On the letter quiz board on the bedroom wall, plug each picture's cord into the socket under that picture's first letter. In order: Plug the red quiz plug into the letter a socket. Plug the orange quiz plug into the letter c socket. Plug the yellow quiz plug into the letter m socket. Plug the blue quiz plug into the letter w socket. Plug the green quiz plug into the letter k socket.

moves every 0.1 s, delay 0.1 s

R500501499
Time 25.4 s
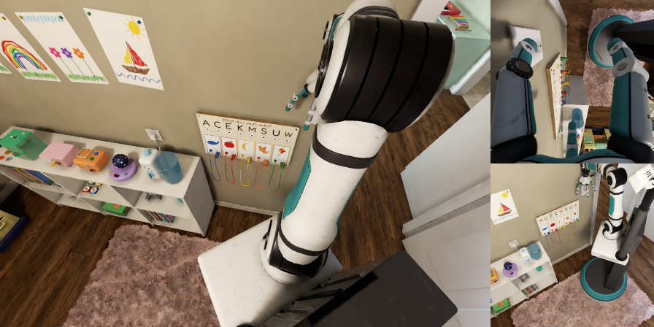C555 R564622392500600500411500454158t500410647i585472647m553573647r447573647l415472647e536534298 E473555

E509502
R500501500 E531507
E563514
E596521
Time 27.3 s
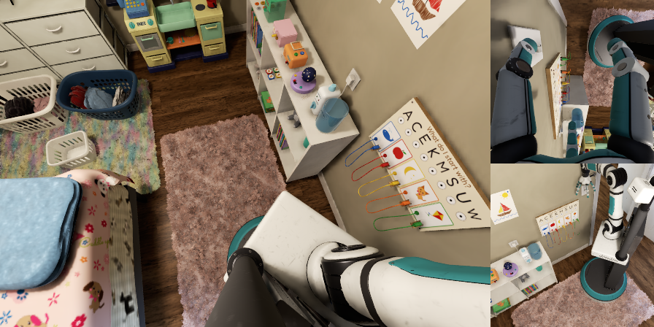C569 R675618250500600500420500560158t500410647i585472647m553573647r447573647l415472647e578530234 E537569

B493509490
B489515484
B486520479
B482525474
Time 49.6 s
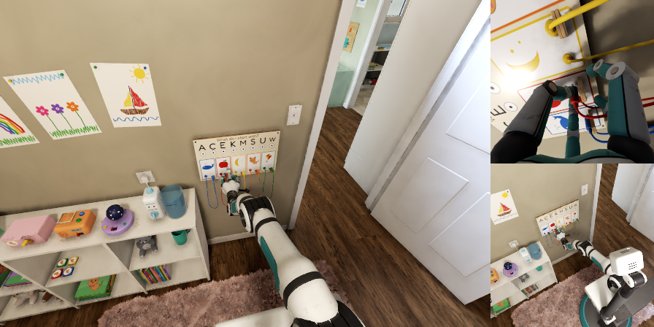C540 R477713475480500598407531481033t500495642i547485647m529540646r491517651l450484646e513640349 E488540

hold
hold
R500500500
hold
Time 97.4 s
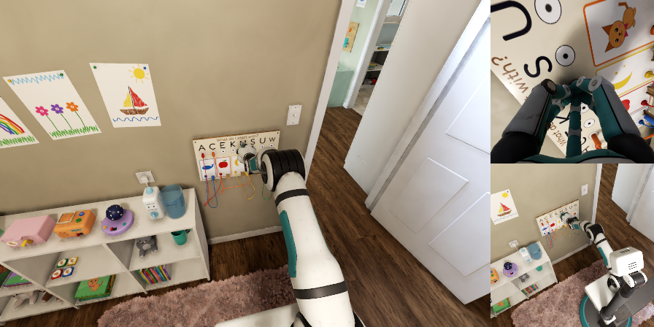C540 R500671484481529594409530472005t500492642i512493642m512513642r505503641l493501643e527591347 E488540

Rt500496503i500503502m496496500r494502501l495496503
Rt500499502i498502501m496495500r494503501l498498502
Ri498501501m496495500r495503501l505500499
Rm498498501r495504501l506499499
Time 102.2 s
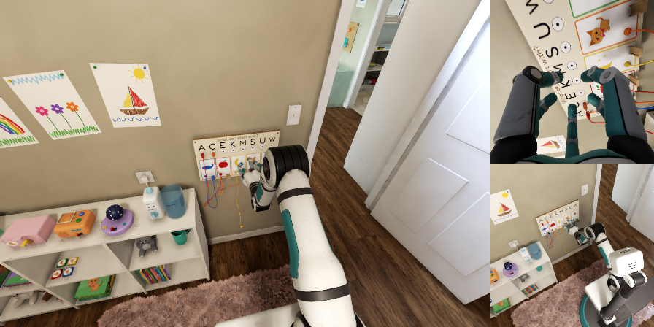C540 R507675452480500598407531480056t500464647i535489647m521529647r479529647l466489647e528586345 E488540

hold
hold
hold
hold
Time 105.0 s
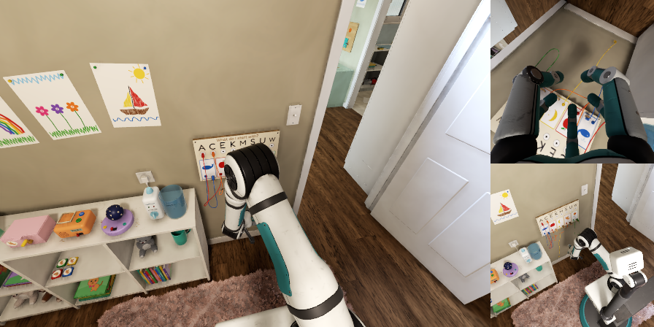C540 R502716402517570570408486536056t500464647i534489647m521529647r479529647l466489647e506578332 E488540

R496524480494514507500
R496526480496511505500
R496526480497506502500
R497521484
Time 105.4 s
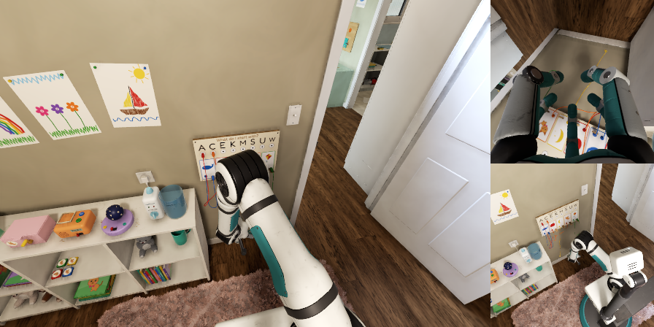C540 R500728392523578558420481558056t500464647i534489647m521529647r479529647l466489647e501583332 E488540

R498514489
R499507494500500501500
hold
R501501499500500500500
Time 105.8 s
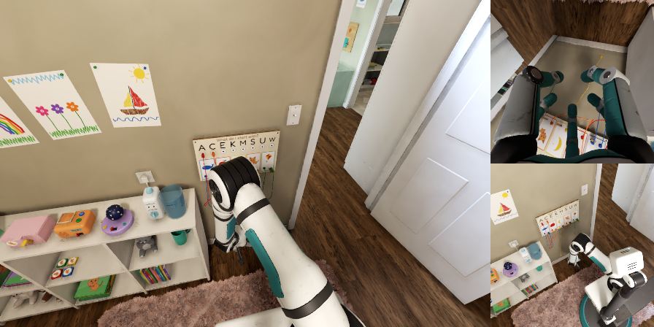C540 R499734387524579556422481559056t500464647i534489647m521529647r479529647l466489647e497588333 E488540

hold
hold
hold
hold
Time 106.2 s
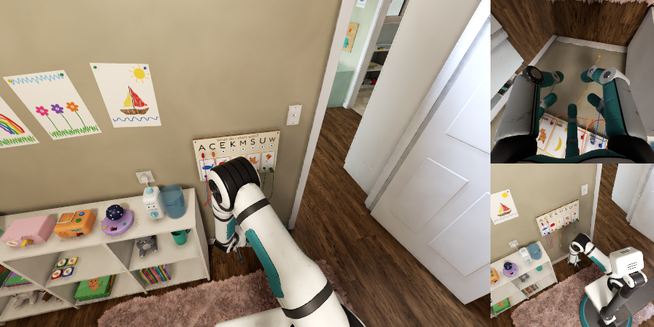C540 R499734387524579556422481559056t500464647i534489647m521529647r479529647l466489647e497588333 E488540

hold
R501502500
R501505500e502498497
R501509499e502501497
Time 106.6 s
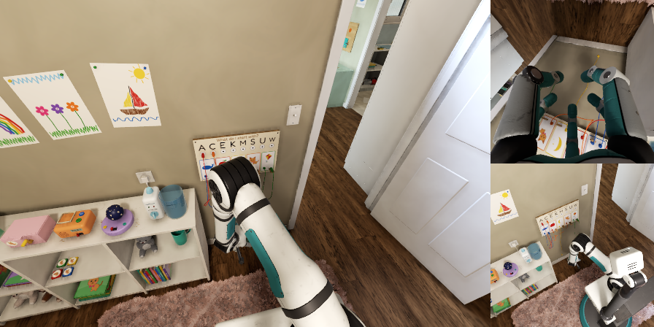C540 R499734387524579556422481559056t500464647i534489647m521529647r479529647l466489647e497588333 E488540

R501512499e502504496
R500515500e502507497
R501518500e502510497
R501521499e502513497
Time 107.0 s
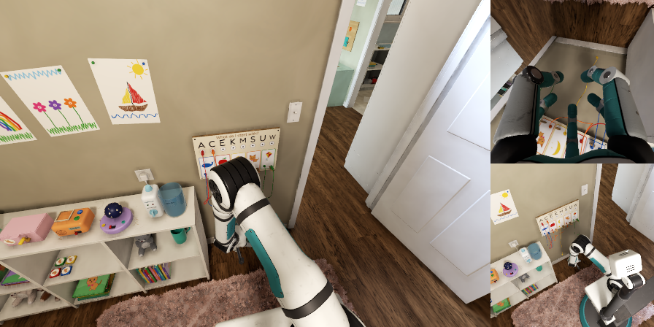C540 R499734387524579556422481559056t500464647i534489647m521529647r479529647l466489647e497588333 E488540

R501524499e502516498
R500526500e501518499
R500524500e501516498
R501523500e502515498
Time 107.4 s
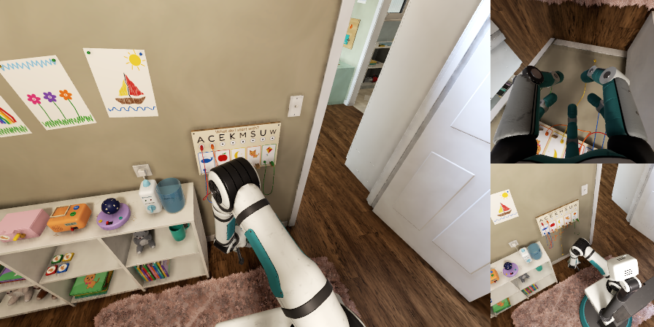C540 R499736387524579556422481559056t500464647i534489647m521529647r479529647l466489647e497589333 E488540

R501521500e502513497
R501520500e502512497
R500520499e502512497
R500520499e502512497
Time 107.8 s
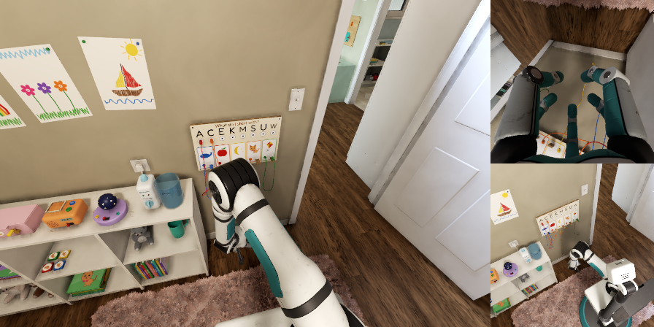C540 R499736387524579556422481559056t500464647i534489647m521529647r479529647l466489647e497589333 E488540

R501521500e502513497
R501522500e502514497
R501523500e502515497
R500523499e502515497
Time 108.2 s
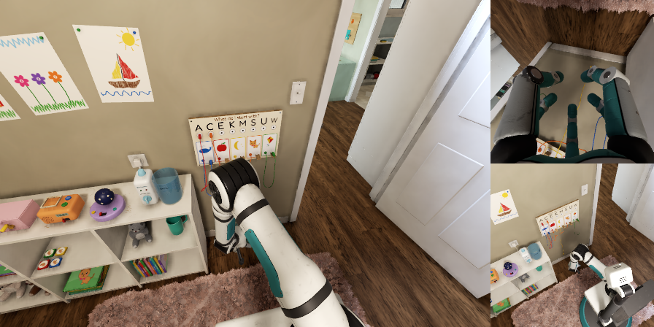C540 R499736387524579556422481559056t500464647i534489647m521529647r479529647l466489647e497589333 E488540

R500522499e502514497
R501522500e502514497
R501522500e502514497
R501523500e502515497
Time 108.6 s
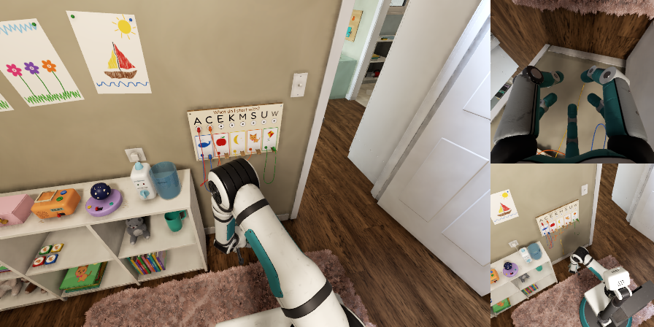C540 R499736387524579556422481559056t500464647i534489647m521529647r479529647l466489647e497589333 E488540

R500523500e502515497
R500522500e502515497
R500523499e502515497
R501524499e502516498
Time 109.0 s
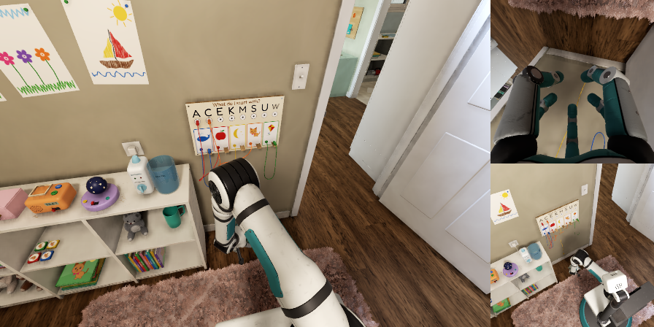C540 R499736387524579556422481559056t500464647i534489647m521529647r479529647l466489647e497589333 E488540

R501523500e502515498
R501520500e502512497
R500520500e502512497
R500521500e502513497
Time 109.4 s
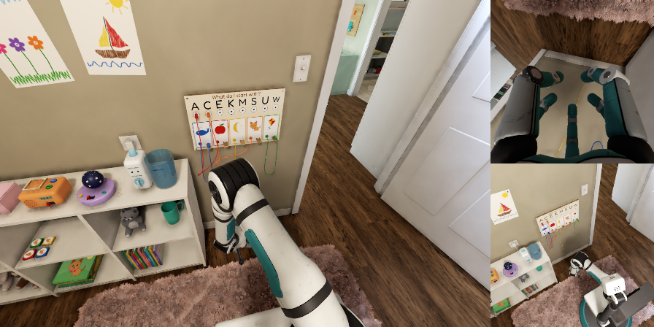C540 R499736387524579556422481559056t500464647i534489647m521529647r479529647l466489647e497591333 E488540

R501522500e502514497
R501523499e502515497
R500522499e502514497
R500521500e502514497
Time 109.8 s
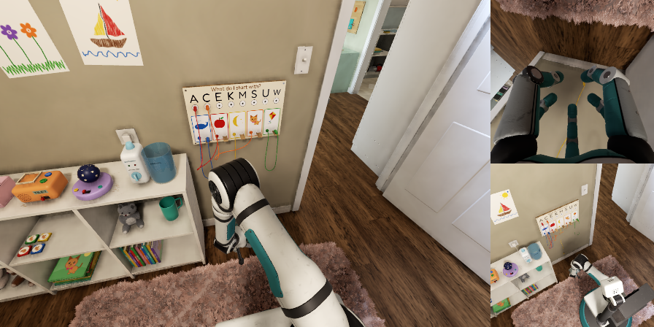C540 R499736387524579556422481559056t500464647i534489647m521529647r479529647l466489647e497589333 E488540

R501522500e502514498
R501521500e502513497
R500522500e502514497
R500523500e502515497
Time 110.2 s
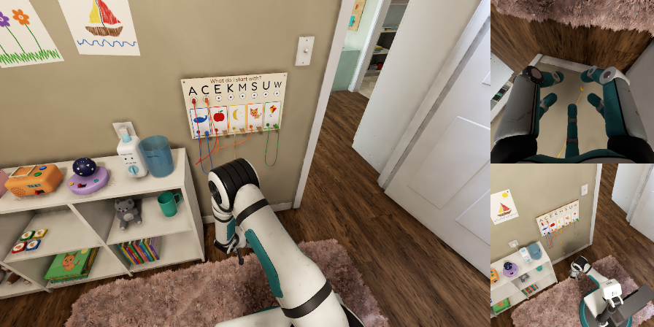C540 R499736387524579556422481559056t500464647i534489647m521529647r479529647l466489647e497589333 E488540

R501523500e502515497
R501522500e502514497
R500522499e502514497
R500521499e502513497
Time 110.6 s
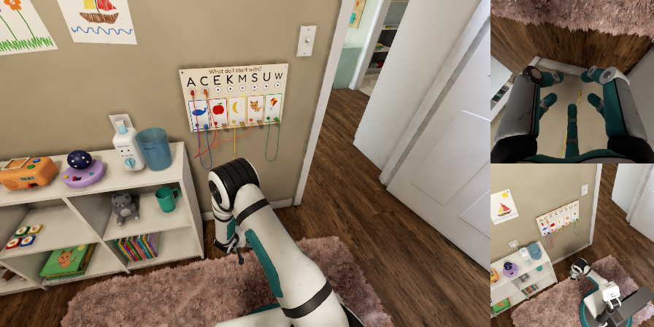C540 R499736387524579556422481559056t500464647i534489647m521529647r479529647l466489647e497589333 E488540

R500519500e502511496
R501515500e503508495
R501512500e503505496
R501509500e502501497
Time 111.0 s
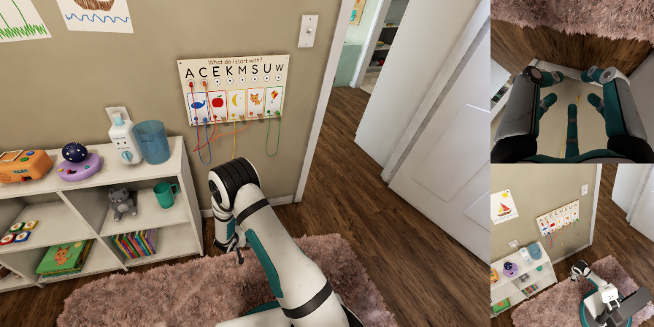C540 R499735387524579556422481559056t500464647i534489647m521529647r479529647l466489647e497589333 E488540

R500506500e502498497
hold
hold
hold
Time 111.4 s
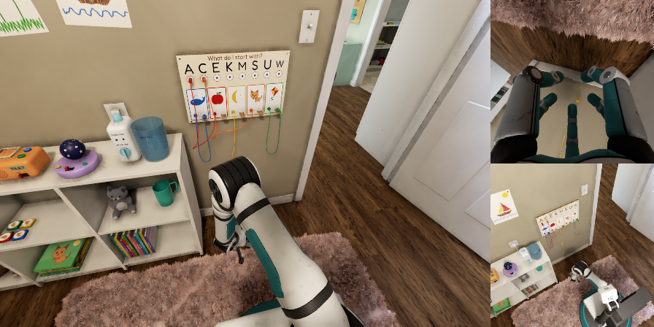C540 R499734387524579556422481559056t500464647i534489647m521529647r479529647l466489647e497587333 E488540

hold
B502500500
B507500500
B516500500
B527500500
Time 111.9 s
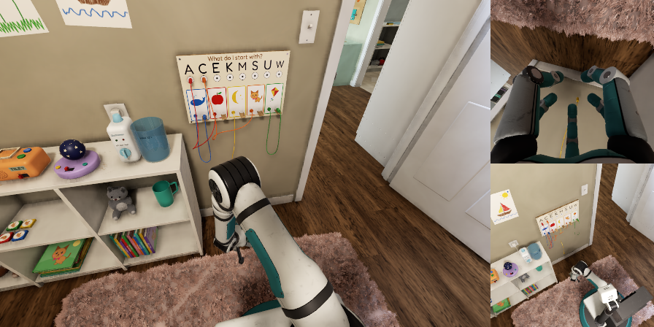C540 R499734388524579556422481559056t500464647i534489647m521529647r479529647l466489647e497588333 E488540

B536500500
B543500500
B548500500
B552500500
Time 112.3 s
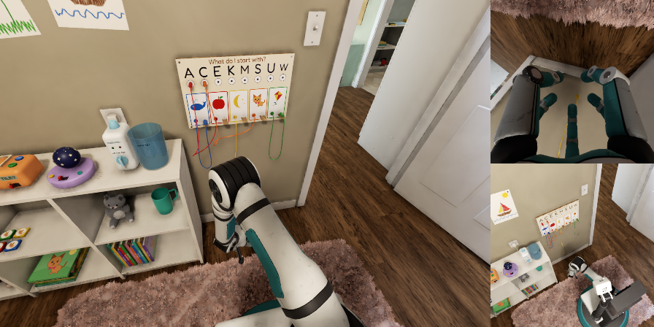C540 R499734387524579556422481559056t500464647i534489647m521529647r479529647l466489647e497588333 E488540

B554500500
B555500500
B553500500
B550500500
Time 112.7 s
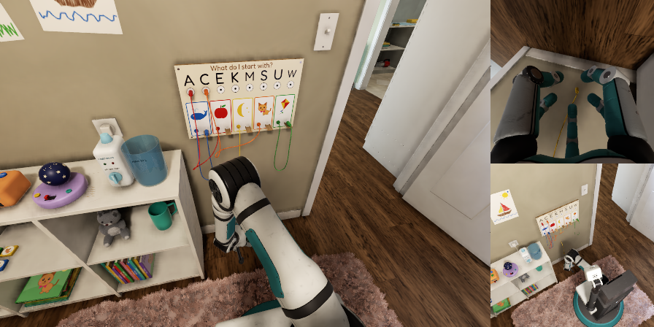C540 R499734387524579556422481559056t500464647i534489647m521529647r479529647l466489647e497588333 E488540

B545500500
B539500500
B531500500
B522500500
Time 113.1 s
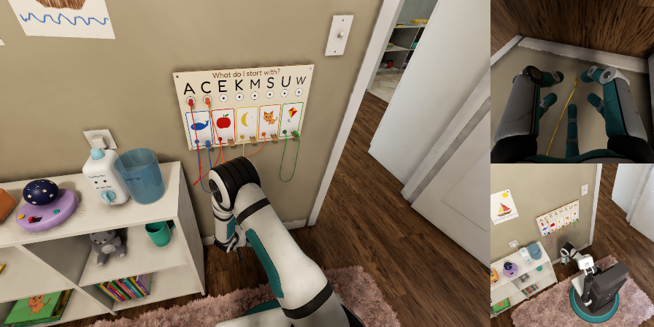C540 R499734387524579556422482559056t500464647i534489647m521529647r479529647l466489647e497588333 E488540

B512500500
hold
hold
hold
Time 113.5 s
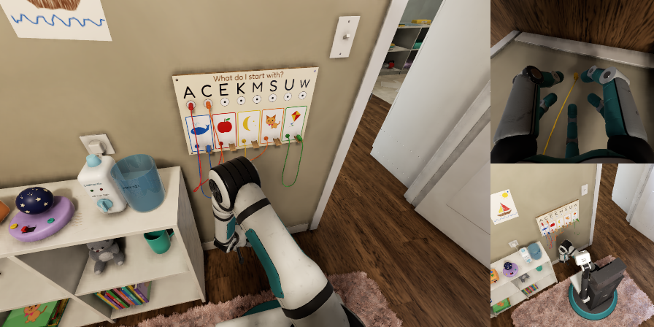C540 R499734387524579556422482559056t500464647i534489647m521529647r479529647l466489647e497588332 E488540

hold
hold
R499502505
R497504512
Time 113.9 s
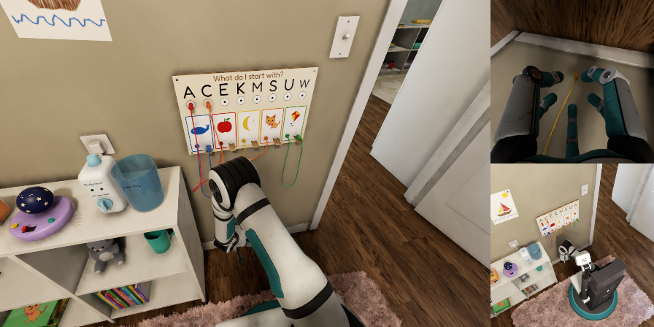C540 R499734388524579556422481559056t500464647i534489647m521529647r479529647l466489647e497588333 E488540

R497509520
R497514526
R498517526
R500517522
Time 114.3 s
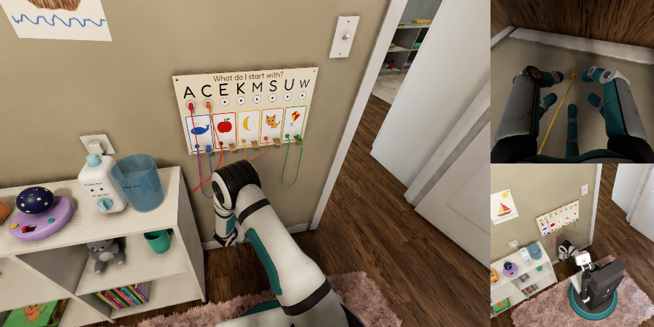C540 R497738397524579556422482559056t500464647i534489647m521529647r479529647l466489647e498592336 E488540

R502515516
R503513512
R503512509
R503510507
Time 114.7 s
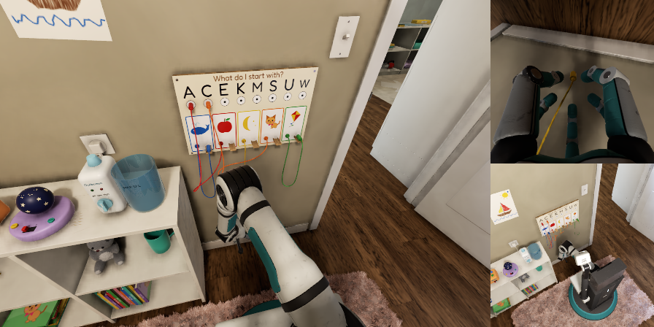C540 R498744403524579556422482559056t500464647i534489647m521529647r479529647l466489647e499600340 E488540

R502506504
hold
hold
hold
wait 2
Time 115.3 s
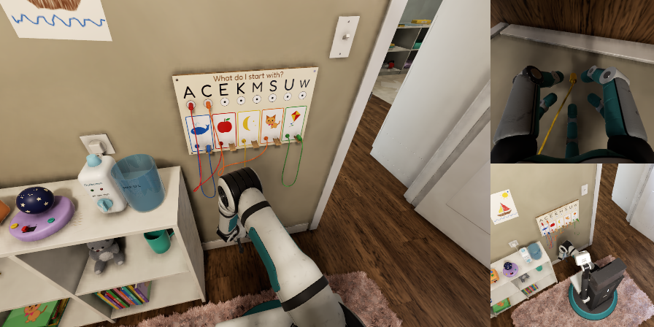C540 R498746405524579556422481559056t500464647i534489647m521529647r479529647l466489647e500603341 E488540

R499501499
hold
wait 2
R502504502500499501500
R503509505
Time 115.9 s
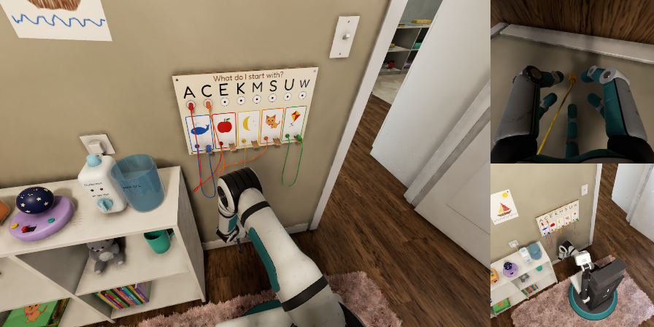C540 R498746405524579556422481559056t500464647i534489647m521529647r479529647l466489647e500603341 E488540

R504513507500499500500
R505515508500498500500
R505515509
R504514508501499500500
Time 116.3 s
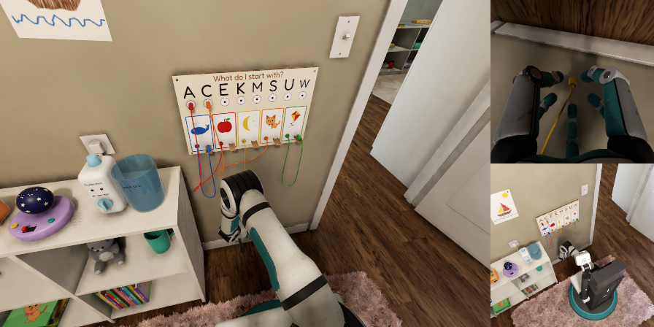C540 R500751408522579557421481558056t500464647i534489647m521529647r479529647l466489647e501607343 E488540

R503511507
R502508506
R502505503
hold
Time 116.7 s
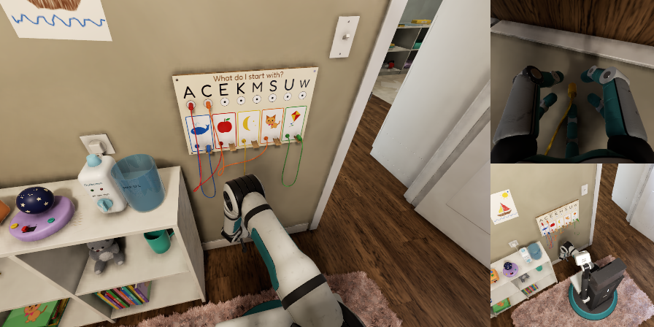C540 R501756411522579557420481557056t500464647i534489647m521529647r479529647l466489647e503613345 E488540

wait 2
Rt500504500i497501500m498497500r502497500l504501500
Rt500505500i495502500m497496500r503496500l505502500
Rt500505500m497496500r503496500l505502500
Rt500505500i495502500m497496500r503496500l506502500
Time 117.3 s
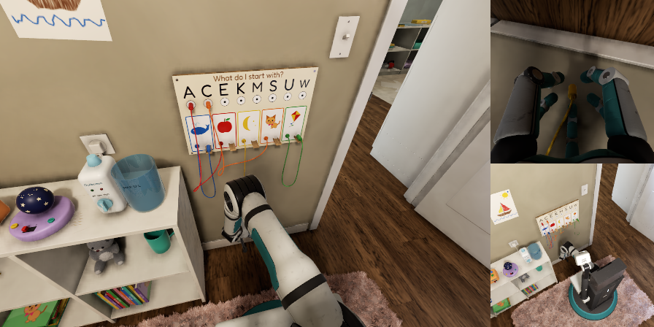C540 R501756411522579557420481557053t500466647i533489647m520528647r480528647l467489647e503613345 E488540

Rt500505500i495502500m497496500r503496500l506502500
Rt500505500i495502500m497496500r503496500l506502500
Rt500505500i495502500m497496500r503496500l506502500
Rt500505500i495502500m497496500r503496500l506502500
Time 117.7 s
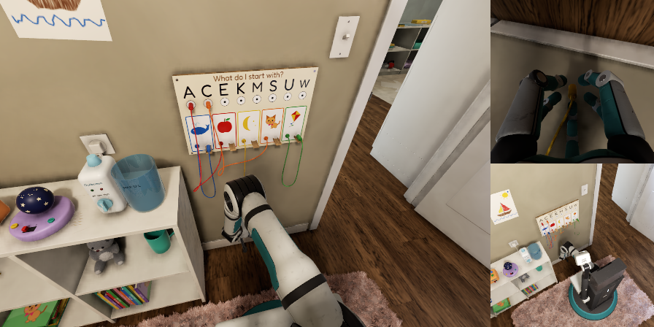C540 R501756411522579557420481557040t500473647i527491647m517523647r484523647l474492647e503613345 E488540

Rt500505500i495501500m497496500r503496500l506502500
Rt500505500i495501500m497496500r503496500l506502500
Rt500505500i495501500m497496500r503495500l506502499
Rt500505500i495502500m497496500r503495500l506502499
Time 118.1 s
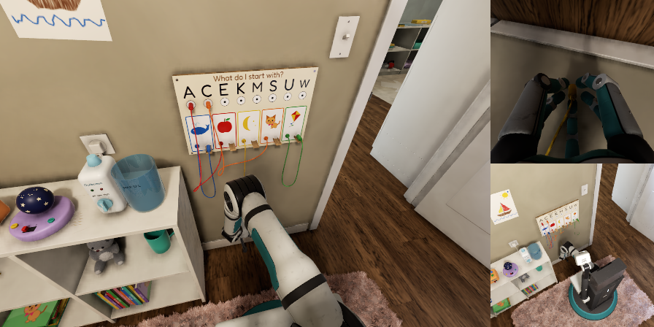C540 R501756411522579557420481557030t500478647i522493647m514519647r486519647l480494647e503613345 E488540

Rt500505500i495502500m497495500r503495500l506502500
Rt500505500i495502500m497495500r503495500l505502500
Rt500505500i494502500m497495500r504495500l505502500
Rt500505500i494502500m496495500r504495500
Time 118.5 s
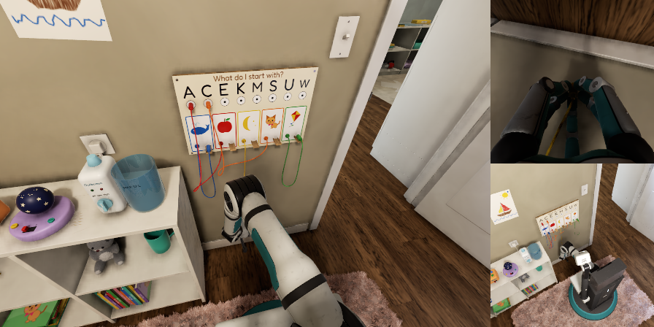C540 R501756411522579557420481557018t500484647i517495647m511515647r490514647l486496647e503613345 E488540

Rt500505500i496501499m499500499r501499499l501500499
Rt500504498i493502496m495494496r505494496l508502496
Rt500509494i486505491m490487490r510487490l516505490
Rt500514490i479507486m486481485r514481485l523507485
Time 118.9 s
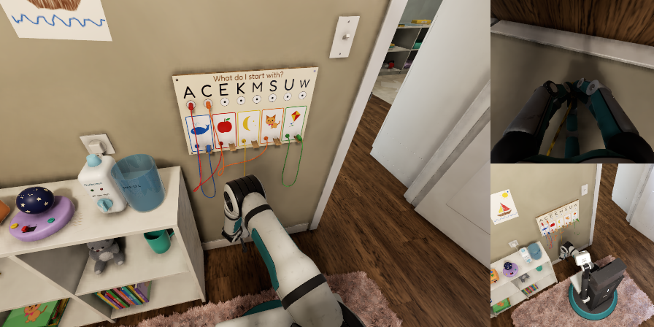C540 R501756411522579557420481557013t500488648i513496648m510513648r491512648l488496648e503613345 E488540

Rt500514490i479507485m486481485r514481484l522507484
Rr514481485
Rl521507486
Rt500513492i480507486r514482486
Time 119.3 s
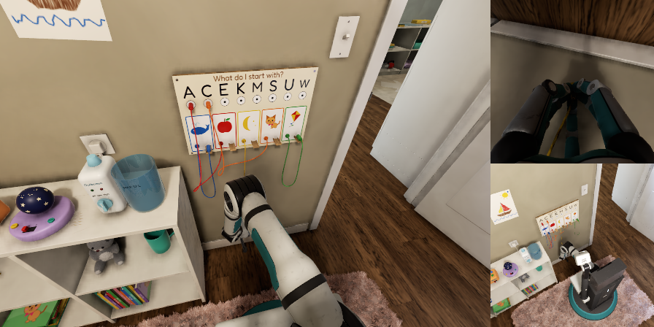C540 R501756411522579557420481557010t500489646i512496647m509512647r492511647l489496647e503613345 E488540

hold
R500497499499499499500
R501492495499498498500
R503482490499495497500
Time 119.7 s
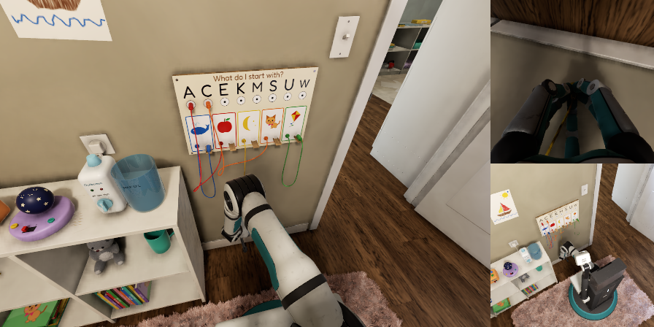C540 R501755411522579557419482556010t500489646i512496647m509512647r492511647l489496647e503613345 E488540

R505472483498492495500
R507463479497490493500
R509458475497489491500
R510455473497488491500
